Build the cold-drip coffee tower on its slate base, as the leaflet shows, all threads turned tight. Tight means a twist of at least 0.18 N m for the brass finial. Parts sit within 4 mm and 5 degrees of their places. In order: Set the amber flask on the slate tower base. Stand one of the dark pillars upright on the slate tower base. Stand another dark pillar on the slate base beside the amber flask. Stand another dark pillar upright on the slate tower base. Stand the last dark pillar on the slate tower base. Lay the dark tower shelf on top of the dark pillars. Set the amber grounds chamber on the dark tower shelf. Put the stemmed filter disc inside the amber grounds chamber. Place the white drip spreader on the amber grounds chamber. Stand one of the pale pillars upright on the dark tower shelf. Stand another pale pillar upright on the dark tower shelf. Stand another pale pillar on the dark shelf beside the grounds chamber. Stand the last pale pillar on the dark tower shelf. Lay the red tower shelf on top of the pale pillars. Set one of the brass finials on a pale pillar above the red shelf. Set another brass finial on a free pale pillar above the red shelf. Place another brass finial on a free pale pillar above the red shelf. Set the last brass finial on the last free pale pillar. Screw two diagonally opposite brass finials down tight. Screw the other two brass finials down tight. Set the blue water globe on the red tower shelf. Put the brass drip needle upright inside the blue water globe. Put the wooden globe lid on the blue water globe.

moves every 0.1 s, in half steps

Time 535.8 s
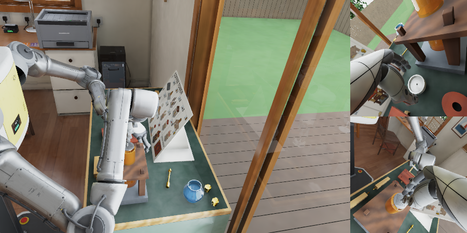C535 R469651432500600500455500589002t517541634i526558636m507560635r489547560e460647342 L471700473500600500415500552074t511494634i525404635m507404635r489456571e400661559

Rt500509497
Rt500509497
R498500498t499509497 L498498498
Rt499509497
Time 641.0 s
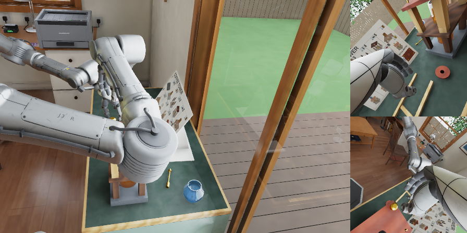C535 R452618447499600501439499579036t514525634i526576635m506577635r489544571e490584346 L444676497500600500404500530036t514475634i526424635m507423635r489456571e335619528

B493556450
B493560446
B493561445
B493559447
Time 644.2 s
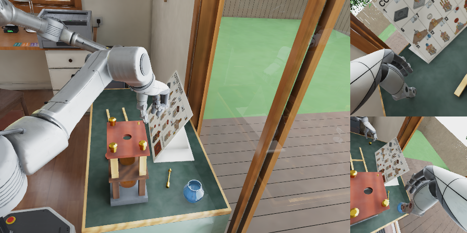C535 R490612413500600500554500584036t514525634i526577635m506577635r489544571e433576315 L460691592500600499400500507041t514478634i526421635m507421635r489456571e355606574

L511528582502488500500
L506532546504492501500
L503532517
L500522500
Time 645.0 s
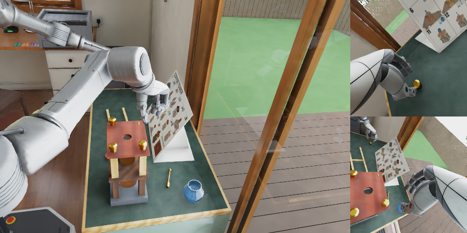C535 R490612413500600500554500584036t514525634i526577635m506577635r489544571e433576315 L461698601500600500400500502041t514478634i526421635m507421635r489456571e365610569

L498532498t501495500i500505500m500505500
L499540496t501495500
L498534498t501495500i500505500m500505500
L498526498500500498500t501496500i500505500m500505500
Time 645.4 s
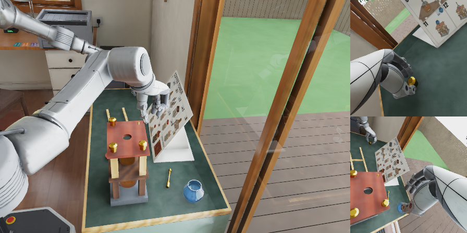C535 R490612413500600500554500584036t514525634i526577635m506577635r489544571e433576315 L462706601500600500400500502029t515472634i526427635m507427635r489456571e370613564

L497514497t501496500i500505500m500505500
L497506497t501496500i500505500m500505500
Lt500501500i500505500m500505500
Li499505500m500499500
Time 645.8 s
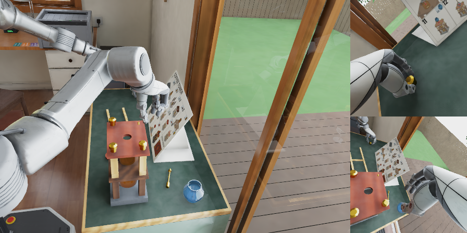C535 R490612413500600500554500584036t514525634i526577635m506577635r489544571e433576315 L462708601501600500400501502023t515471634i526432636m507432636r489456571e373614562

Lt500496499i499501499m500501499
Lt501487497i499502499m500503498r500500498
Lt502484496i499503498m500506498r500500497
Lt501489498m500505499r500500497
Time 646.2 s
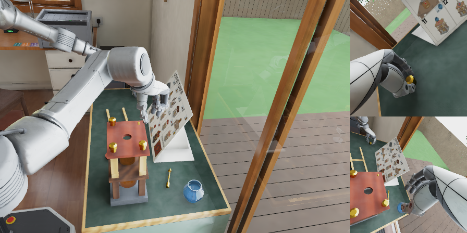C535 R490612413500600500554500584036t514525634i526577635m506577635r489544571e433576315 L462708601501600500400501502020t516468634i525432635m507431635r489456569e373614562

L497494497t501489497i499506498m499506498r500500497
L497484497t500489498r500500497
L497470493t500489497r500500497
L499454475500504500500t500489497r500499497
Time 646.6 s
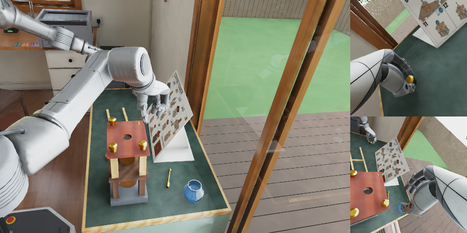C535 R490612413500600500554500584036t514525634i526577635m506577635r489544571e433576315 L462705601500600501400500502020t515468634i525432635m506432635r489456565e370614564

L500444451500508500500t500489497r500499497
L503438417500514500500t500487497m500506498r500499497e456474536
L507438389498518500500t500486496i499507498m500507497r500499497
L511440373498522500500t501484495i499508498m500508497
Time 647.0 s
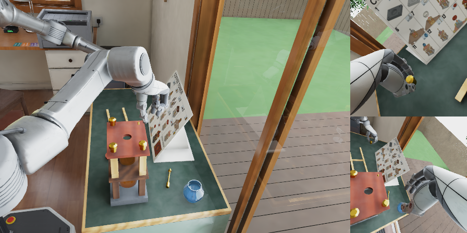C535 R490612413500600500554500584036t514525634i526577635m506577635r489544571e433576315 L463693583500600501401500513020t516468634i525432635m506432635r489455561e359609571

L512440368498524500500t500484495r500499499
L511442370500526500500t500485495r500499499
L511440370500528500500t500485496
L511440370498530500500t500485496
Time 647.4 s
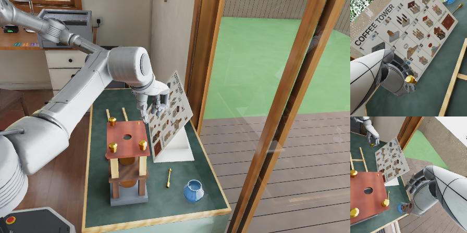C535 R490612413500600500554500584036t514525634i526577635m506577635r489544571e434576315 L466681556501600501405500531019t516468634i526432635m506432635r489454560e357607573

L511440370498532502500t500485496
L513440370498532502500t500484495
L513440370498532500500t500484495
L513440370498532500500t500484495
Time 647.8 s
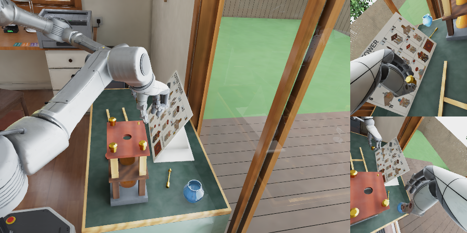C535 R490612413500600500554500584036t514525634i526577635m506577635r489544571e434576315 L468669530501600501414500551019t516468634i526432635m506432635r489454560e363606572

L513438370498534502500t500485495
L513438370500534502500t499485495
L513440370500532500500t499485496
L511440371498530500500t499485496
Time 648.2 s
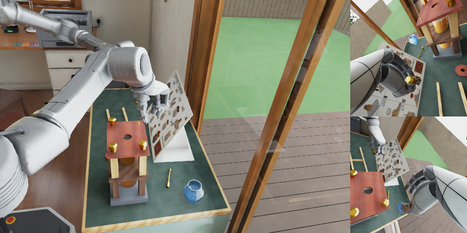C535 R490612413500600500554500584036t514525634i526577635m506577635r489544571e434576315 L471657503500600501428500570019t516468634i526433635m506432635r489454560e377604566

L511440371498530500500t499485496e581484458
L511440373500528500500t499484495
L511440371500526500500t499484495
L511440371498524500500t499484495
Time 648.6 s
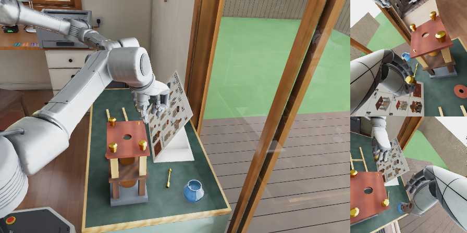C535 R490612413500600500554500584036t514525634i526577635m506577635r489544571e433576315 L474645476501600501443499583019t516468634i526433635m506432635r489454560e393601557

L510442375498522502500t499485495
L507452391500518500500t499485496
L505466409500514500500t499485496
L503490439498508500500t499485496
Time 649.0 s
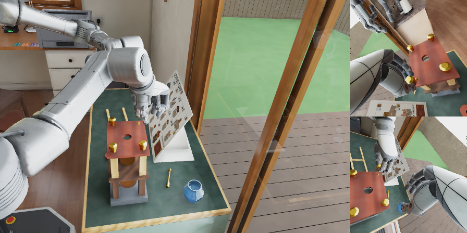C535 R490612412500600500554500584036t514525634i526577635m506577635r489544571e433576315 L476637454500600501454499589019t516468634i526433635m506432635r489454560e407598544

L501510465498506500500t499484495i499507498
L499514487t498484495
Lt498485495
Lt498485496
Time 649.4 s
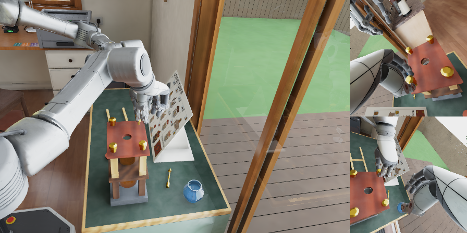C535 R490612413500600500554500584036t514525634i526577635m506577635r489544571e433576315 L477639452500600500456500590019t516468634i526433635m506432635r489454560e409599540

Lt498485496
Lt498485496
Lt498485495
L495498503t498485495
L495498505t498485495
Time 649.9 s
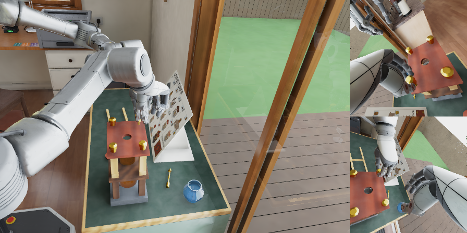C535 R490612412500600500554500584036t514525634i526577635m506577635r489544571e433576315 L477639452500600500456500590019t516468634i526433635m506432635r489454560e409599540

Lt498485496
Lt498485496
Lt498485496
Lt498485496
L498500502t497485495
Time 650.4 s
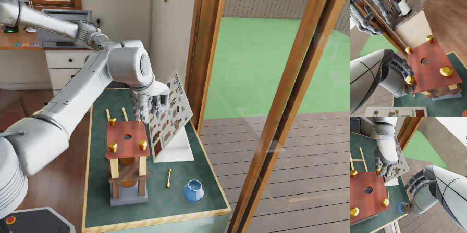C535 R490612413500600500554500584036t514525634i526577635m506577635r489544571e433576315 L477639452500600500455500590019t516468634i526433635m506432635r489454560e409599540

L498504502498500498500t497485495
L497508503497500495500t497485495
L497510503t497485496
L498510502t497485496
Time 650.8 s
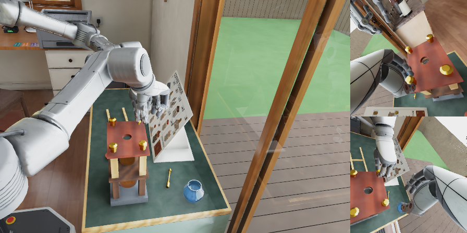C535 R490612413500600500554500584036t514525634i526577635m506577635r489544571e433576315 L477641452502600499455502590019t516468634i526433635m506432635r489454560e408601541

L498510502t497485496
L496510501t497485495
L496506501t497485495
Lt497485495
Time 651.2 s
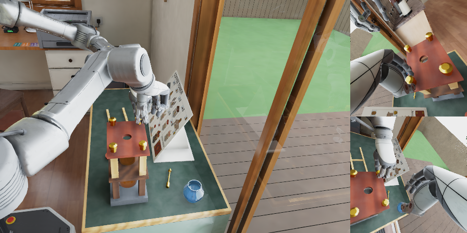C535 R490612413500600500554500584036t514525634i526577635m506577635r489544571e433576315 L477643452502600499455502590019t516468634i526433635m506432635r489454560e407602540

Lt497485496
Lt497485496m500508497
L498498502t497485496
Lt497485496
Lt496485495
Lt496485495
Lt496485495
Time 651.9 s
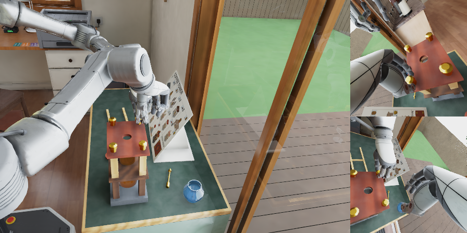C535 R490612413500600500554500584036t514525634i526577635m506577635r489544571e433576315 L477643452502600499455502590019t516468634i526433635m507432635r489454560e407601540

R494500501500494500500i500499500 L498500502t498491498i499504499m500505498
R484508497500484500500 L496502501t500499500i500501500m500501500
R477516495500468500500 Lt500501500i500499500m500499500
R470520498500452500500
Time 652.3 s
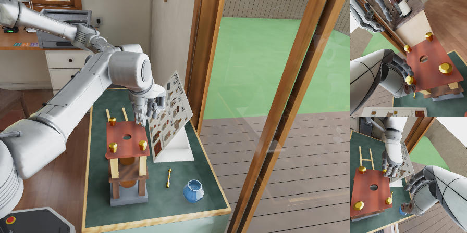C535 R487614412500600500540500592036t514525634i526576635m506577635r489544571e432576314 L477643452502600499455502590022t515470634i526432635m507431635r489454560e407602540

R467522499500442500500 L498502502t500501500i500499500m500499500
R465522501500434500500 Li500498500m500499500
R465522503500430500500 L498490502t499504500i500495500m500495500
R467520503500428500500 L496470501t499506500i500493500m500492500r500502505
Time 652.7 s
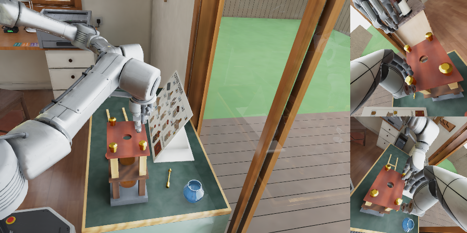C535 R480620412501600501493499600036t514525634i526576635m506577635r489544571e433577315 L477642452502600499455502590028t515472634i526428635m507428635r489454560e407602540

R467520501500428502500 L498454502500492500500t499504500m500494500
R469518502498428502500 L498456502500478500500r500501507
R469518502498428500500 L498476502502466502500r500501506
R469518502498428500500 L498508500501464504500r500501505
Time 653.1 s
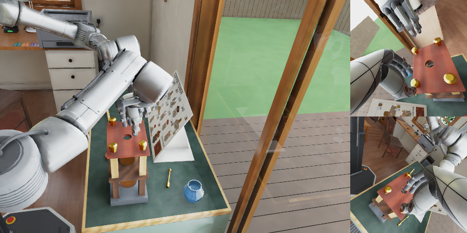C535 R474624411501600501445500583036t514525634i526576635m506577635r489544571e438580322 L477636452501600500441501581036t514475634i526424635m507423635r489456569e408600541

R469520502498428502500 L498530500502470502500r500501503
R471520502498426502500 L498538502500484500500r500500502
R471520502498428500500 L498528502
R469520502498428500500 L498514502500500500500
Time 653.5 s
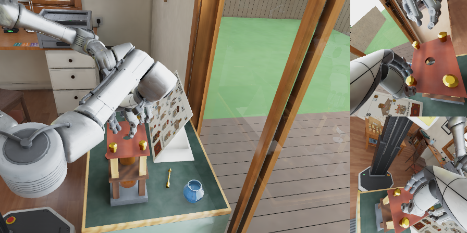C535 R469629411500600501411500545036t514525634i526576635m506577635r489544571e443583332 L477643452500600500433500574036t514475634i526424635m507423635r489456571e406606539

R467522499498428500500e526496551 L498502502
R465528499498426500500e529468545
R467530499498430500500e530454543
R473534500498438500500e526462542
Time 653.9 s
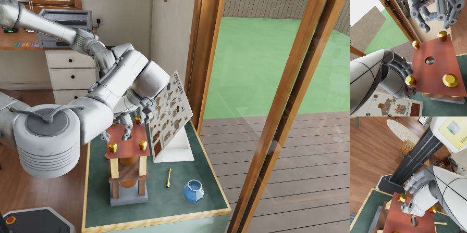C535 R463635411500600501400500495036t514525634i526576635m506577635r489544571e448578339 L477643452500600500433500574036t514475634i526424635m507423635r489456571e406606539

R479538502498454500500e521470537
R488540499498476500500e511486523
R496530499e505502515
R498516500e501506506
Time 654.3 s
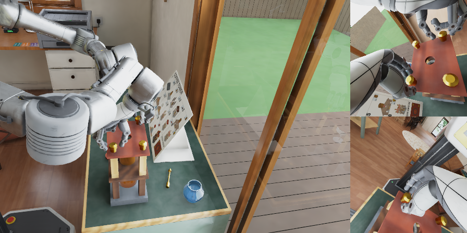C535 R461642411500600500402500479036t514525634i526576635m506577635r489544571e450574344 L477643452500600500433500574036t514475634i526424635m507423635r489456571e406606539

hold
hold
hold
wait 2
R497498503
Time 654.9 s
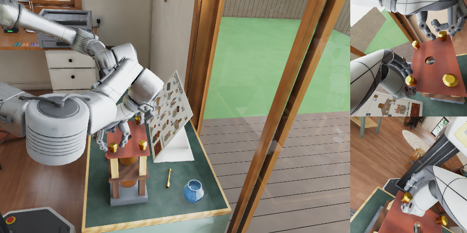C535 R461643411500600500402500480036t514525634i526576635m506577635r489544571e450574344 L477643452500600500433500574036t514475634i526424635m507423635r489456571e406606539

hold
hold
hold
R496498499t500502500i500497500m500497500 Lt500497500i500503500m500503500
Rt501504500i500495500m500495500 L496496501t501495500i500505500m500504500
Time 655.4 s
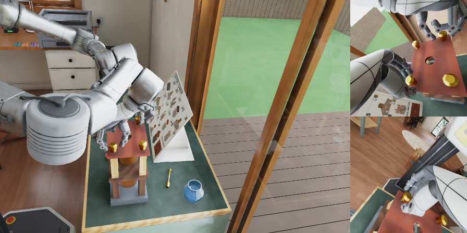C535 R461643411500600500402500480035t514525634i526576635m506576635r489544571e450574344 L477643452500600500433500574035t514475634i526425635m507424635r489456571e406606539

R496498501i500495500 Lm500504500
R496498501t501504500i500495500m500495500 Lt501496500i500505500m500504500
Ri500495500m500495500 Lt500497500i500505500m500504500
Rt500503500i500495500m500495500 L498498500500502500500t500497500i500505500m500504500
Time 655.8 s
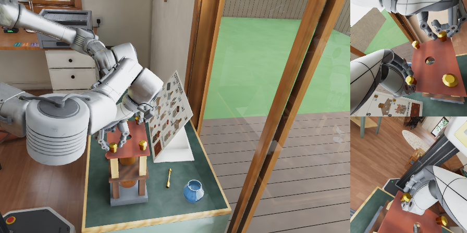C535 R461642411500600500402500480024t515529634i526569635m506570635r489544571e450575344 L477643452500600500433500574024t515470634i526431636m507429635r489456571e406606539

Rt501503500i500495500m500495500 Lt500501500m500504500
Rt500501500i499499500m500499500 Li499500500m500505500
R498500502500502500500t501510498i499495499m500496498r500500499 L498500502500502500500t500494499i499503499m500501499
R498502502500508500500t502520494i498491497m500492496r500500497 L498500502500506500500t502483496i499507498m500504498r500500497
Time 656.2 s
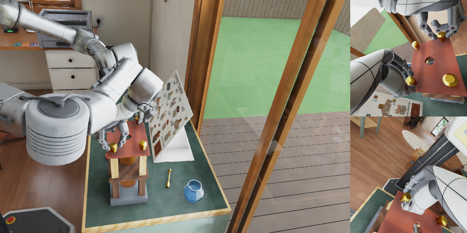C535 R461642411500600500402500480021t515530634i526567636m506568636r489544571e450575344 L477642452500600500434500575022t515471634i526433636m507432635r489456571e406605539

R498502502500524500500t502526491i498488495m500489494 L498502502500524500500t502480494i499509497m500506497
R498504500500544500500t502524492m500489495r500500497 L498504502500544500500t501482495i498510497m500507497r500500497
R498504500500568500500t502525492i498486495m500488495r500500497 L498504502500568500500t501482494i498511496m500509496r500500497
R498502498500586500500t502524492r500500497 L498504500500584500500t502479493i498513496m499510496r500500497
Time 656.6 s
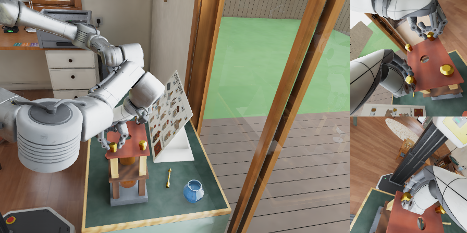C535 R460643412500600499400500510018t516532634i526566635m507567635r489544567e448575339 L477643452500600500459500591019t516468634i526433635m507432635r489456567e409599540

R498502498502594500500t502525492i497487496r500500497e466496429 L498502500500592500500t502477492i498514496m499511496r500500497
R498502498502594500500t502525492r500501497 L498502500500596502500t502476492r500499497
R498502498502594500500t502525492r500501497 L498502500500596502500t502476492r500499497
R498502500500596500500t502525491r500501497 L498502500500596502500t502476492r500499497
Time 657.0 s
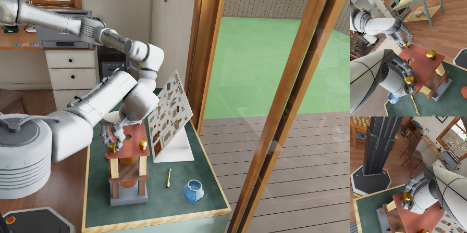C535 R461643412500600499428500569018t516532634i526566635m507567635r489545563e440574323 L477643452500600500524500597018t516468634i526434636m506433635r489455563e418590530

R498502498500596498500t502525491r500501498 L498502500500596500500t502476492i497513495
R497504497500596498500t502525491 L496502499502596500500t502476492r500499498
R496504499502596498500t502524491r500502499 L496502499502596500500t502476492
R496502499502592498500t502524491 L496502499502594500500t502475492r500498499e534460387
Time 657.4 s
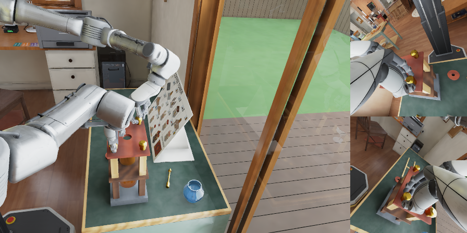C535 R461643411500600498489502599018t516532634i526566635m507567635r489546561e430572311 L477643452501600499580500560018t516468634i526434635m506433635r489454561e427585511

R494502501502578498500t502524491 L496502499502580500500t502475492e526452405
R493502503502560498500t502524492 L496502501502562500500t502475492e520452425
R495502503502540498500t502524492 L495502503502540500500t502476492
R497502503500524500500t502524492 L497502503502522500500t502476492e504480464
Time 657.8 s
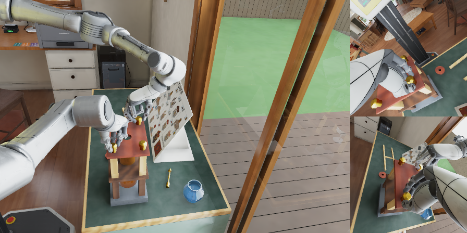C535 R461643411500600500533500595018t516532634i526566635m507567635r489547560e424578306 L477643452500600499598500519018t516467634i526434635m506433635r489453560e431576498

Rt502525492 L495502503502510500500t502476491
Rt502525492 Lt502476491
Rt502525492 L496502501t501476491
Rt502525491 Lt501476492
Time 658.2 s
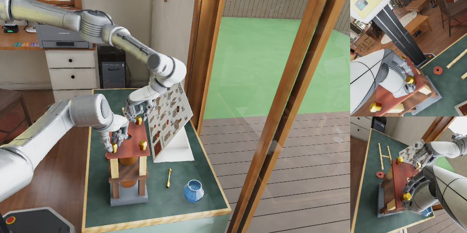C535 R461643412500600500537500593018t516532634i526566635m507567635r489547560e424579306 L477643452500600500599500514018t516467634i526433635m506433635r489453560e431574496

Rt502519494i498490497m499491497 Lt501482495i498511497m500508497
Rt500506498i499497499m500497499 Lt500494498i499504499m500503499
R498500502500498500500t500499500i500501500m501500500 L496500499500498498500t500500499i500499500m500499500e502494490
R498498502m500501500 Lt500501500e502490490
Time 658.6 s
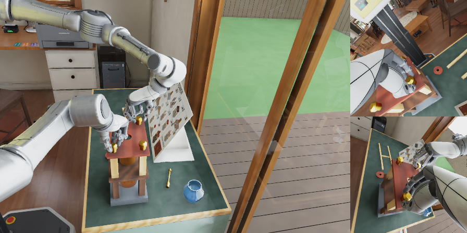C535 R461643412500600500536500593020t515531634i526567636m507568635r489547560e424579306 L477643452500600500599500515021t515469634i526433636m506432635r489453560e431574496

R498498502500494500500i500501500 L496498501500494500500i500499500m500499500
R498496502500480498500t500499500i500501500m500501500 L496496501500480500500i500499500m500499500
R497496503500462498500t500498500i500503500m500503500 L495496503500462500500t500502500i500497500m500497500e498498528
R498498502498436500500t499495500i500507500m500505500r500498503 L495498503500436500500t499503500i500496500m500496500
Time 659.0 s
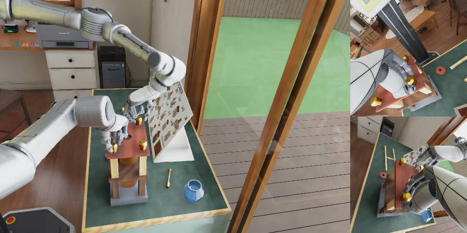C535 R461643411500600500523499597024t515529634i526569636m507570635r489547560e425575306 L477643451500600501596500528024t515470634i526430636m506430635r489453560e431573499

R498498502498414500500t499497500r500497507 L497498505498414500500t499503500
R499496504500404500500t500499500i499503500r500497507 L497498505498402500500t500501500i500497500r500501502
R497496505500402502500t500501500r500499506 L497498505498400500500r500503506
R495494505500400502500r500500504 L495496503498400500500m501499500r500503507
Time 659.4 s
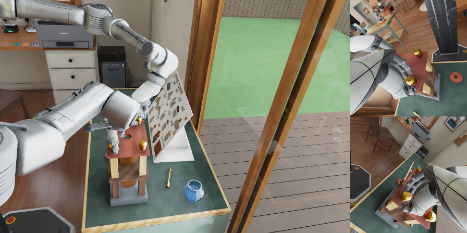C535 R461643412501600500460500591032t515526634i525575636m507574635r489544568e435569315 L477643452500600501559499581030t515473634i526426636m506427635r489454563e427574520

R493496503500400502500r500500503 L496496501498402500500r500502507e461490596
R494496501498400502500 L496498501498400498500r500501505
R496498501498402500500 L496498501498402498500
R498498502498406500500 L496498501497408497500r500500502
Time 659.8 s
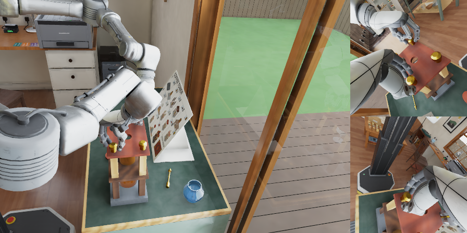C535 R461643412500600501410500543031t515527634i525575636m507574635r489544571e444573330 L477643452500600502492498600031t515473634i526426636m507426635r489457570e420569538

R498498502498412500500e538504580 L492498500496414499500e473516541
R498498502496424499500 L492498498496424499500e471562531
R498498502496434499500 L494500499498434498500e473576519
R498498502496454499500 L498498500499454496500
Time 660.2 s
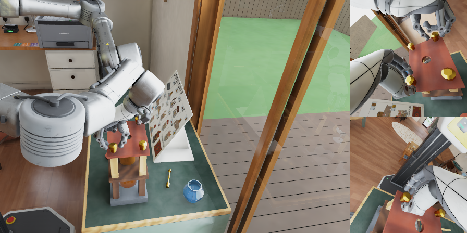C535 R461642412500600501401500488031t515527634i525575636m507574635r489544571e450573342 L477643452499600500440499580031t515473634i526426636m507426635r489457571e414576545

R498500500498478500500 L498498498498478498500
hold
hold
hold
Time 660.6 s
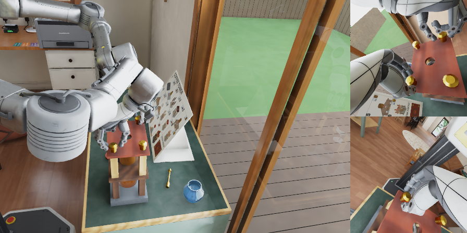C535 R461643412500600501402500479031t515527634i525575636m507574635r489544571e451573345 L477643452500600500433500574031t515473634i526426636m507426635r489457571e413579545

hold
R496498501498500500500t500502500i500497500m500498500 Lt500499500i500503500m500502500
Rt501504500i500494500m500495500 L495498503t501496500i500506499m500505500
R496498501t501504500i500494500 Li500506499
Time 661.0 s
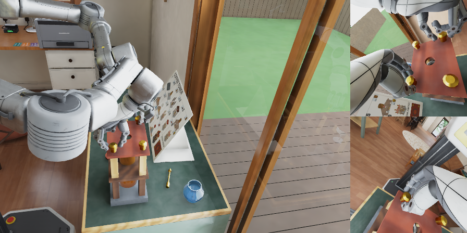C535 R461643412500600500402500479027t515529634i525572636m507572635r489544571e451573345 L477643452500600500433500574027t515471634i526429635m507428635r489457571e413579545

Rt501504500i500494500m500495500 Lt501496500i500505500m500505500
Rt500499500i500494500m500495500 Lt500500501i500501500m500505500
R498498500500502498500i500499499m500495500 L498500500500502498500t500497500m500501500
R498500500500504500500t500505499i500496499m500498499 Lt501487496i499505498m500505497r500500498
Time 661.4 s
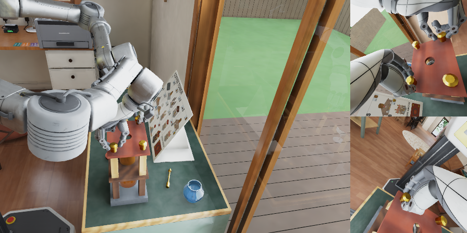C535 R461642412500600500402500479022t515528634i526567636m507566636r489544571e451573345 L477642452500600500433500575022t515470635i526432635m507432636r489457571e413579545

R498502500500508500500t502517496i499493498m499496498r500500498 L496502499500508500500t502477492i498509497m499508495r500500497
R498502500500524500500t503525493i498489497m499492496r500500497 L496502499502524502500t501483495i498507498m499507497r500500497
R498504500500544500500t502519495i498490497m499493497r500500497 L498504500502544500500t501484495i499509498m500509497r500500497
R498504498500564500500t502520494i498488496m500491496r500500497 L500504502500564500500t501482495i499510497r500500497
